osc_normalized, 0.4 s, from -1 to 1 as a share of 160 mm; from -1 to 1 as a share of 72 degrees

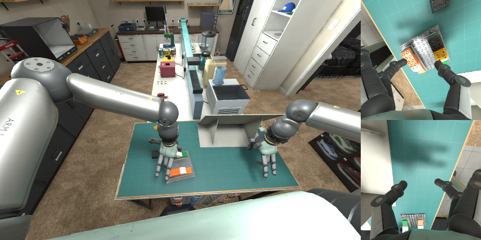R 337 -432 133, 0 0 -100, -100 -8 0, 59, tips 0 -39 145, 23 102 129, 0 38 146, -23 102 129. L 382 -4 142, -5 3 -100, 88 -47 -6, 59, tips 0 39 145, 23 -101 131, 0 -38 146, -23 -100 131. Base. Camera 131 -15 720, 64 -10 -76, -15 -99 0

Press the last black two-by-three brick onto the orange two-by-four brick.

[0.000, 0.000, 0.000, 0.000, 0.000, 0.000, 0.05, 0.000, 0.000, 0.000, 0.000, 0.000, 0.000, 0.000, 0.000, 0.000, 0.000, 0.000, 0.000, 0.282, 0.307, -0.048, -0.017, -0.020, -0.436, 0.05, 0.000, 0.000, 0.000, 0.000, 0.000, 0.000, 0.000, 0.000, 0.000, 0.000, -0.005, -0.008, 0.000, 0.000, 0.000]
